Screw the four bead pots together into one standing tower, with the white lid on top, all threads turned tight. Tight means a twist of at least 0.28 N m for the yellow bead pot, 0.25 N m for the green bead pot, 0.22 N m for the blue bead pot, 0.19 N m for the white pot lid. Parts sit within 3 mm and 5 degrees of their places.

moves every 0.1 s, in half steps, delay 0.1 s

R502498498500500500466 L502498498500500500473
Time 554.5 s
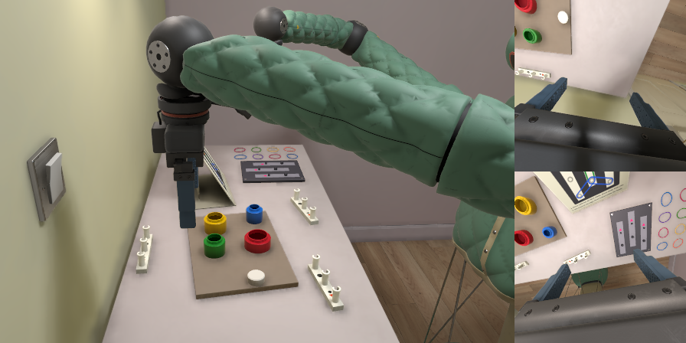C524 R509585547500600500489500599110e585549646 L478579392500600500510500401110e589544333

R501496496 L504500501500496502500
R500496492 L505502505499492504500
R496496483 L507508514501484506500
R490496471 L510514522500472510500
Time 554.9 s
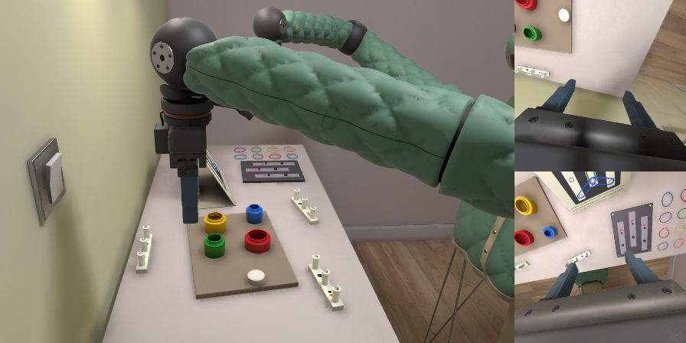C524 R508585545500600500489500599076e584549646 L479579393498600499514500401083e589544333

R482498459 L514522532501460515500
R476498450 L518528541502448521500e507498495
R473498445 L520536549505438526500e509494496
R474496441 L523538556509434526500e507494497
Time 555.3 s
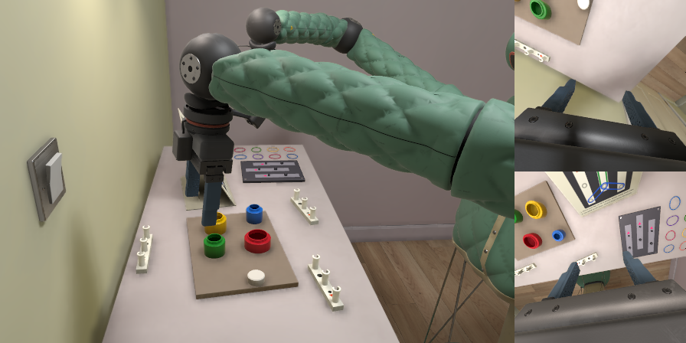C524 R504585537500600500489500599076e579546640 L481585401487599498545504411083e592543331

R474496441 L524540558513430527500e502498498
R472498441 L522540558516430530500e500498502
R471502443 L522540558518432530500e497498505
R472508441e455490441 L524540560522432531500e490498510
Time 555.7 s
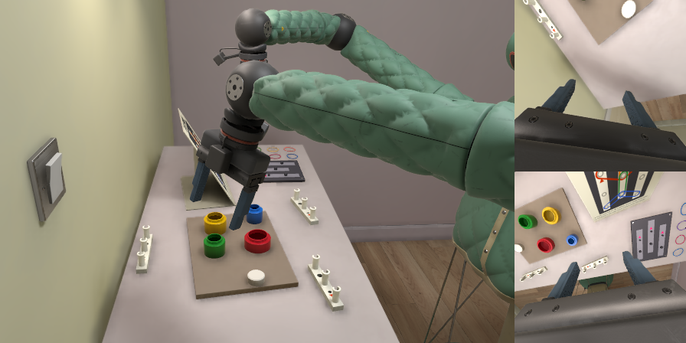C524 R498585524500600500489500599076e570542629 L485594413468595495579524444083e596541329

R473518443e455494443 L524538560526434530500e485498513
R473528443e452504445 L522538560528436531500
R471542443e451514444 L524540560532436531500
R471554443e451518444 L524540560536438532500
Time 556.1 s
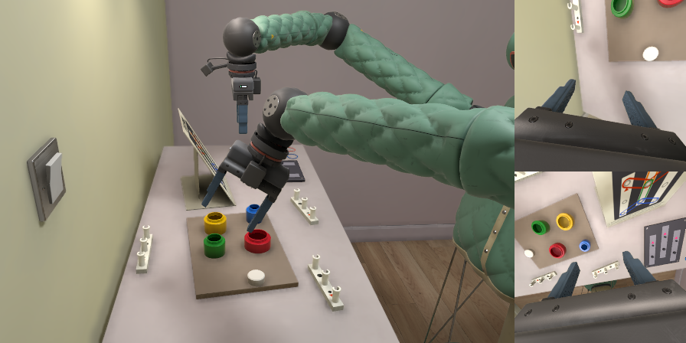C524 R491590512500600500489500599076e562540619 L490603426450586492587549492083e595539331

R473558443e451522444 L522538558538440533500
R474562441e449526442 L524538560542442534500
R472562441e451528441 L524540560544444534500
R471562443e452530439 L524538560546446534500
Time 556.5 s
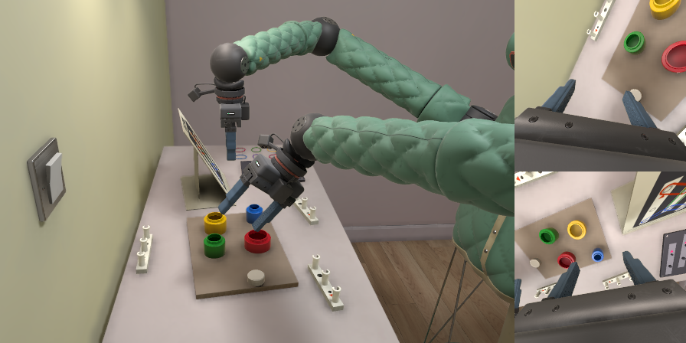C524 R485603500501600500489500599076e554543608 L494612438435575490566563542083e589541335

R473564443e454532439 L526538561548448535500
R476562450e457534444 L524536560552452536500e432570530
R481562457e461536451 L525538563554454536500e427582534
R485558466e468536460 L526538561556458536500e428584538
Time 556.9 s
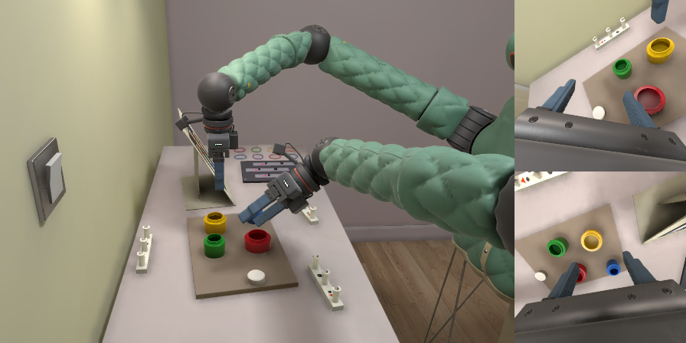C524 R479617489501600500489500599076e545548597 L499620451421561488528552580083e578550341

R490554478e474534470 L526536559556462534500e432586543
R496542489 L523532554553468532500e440586540
R501530496 L521528545545474528500e449580538
R502518500 L517522536536480524500e458572532
